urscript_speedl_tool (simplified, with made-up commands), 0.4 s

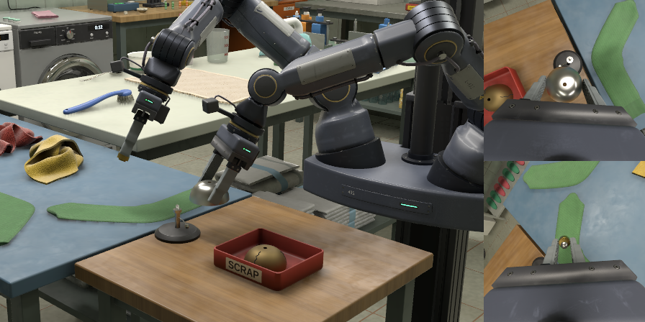R -225 450 1490, -41 87 -28, -14 24 96, 23. L -53 493 1373, -48 86 -16, -32 -1 95, 71. Camera 581, 0 30 95, 100 -2 0

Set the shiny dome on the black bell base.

right: speedl(in_tool([0.000, 0.000, 0.000, 0.00, 0.00, 0.00]), a=5)
right: rq_move(227)
left: speedl(in_tool([0.028, 0.008, 0.016, -0.01, -0.02, 0.03]), a=5)
left: rq_move(112)
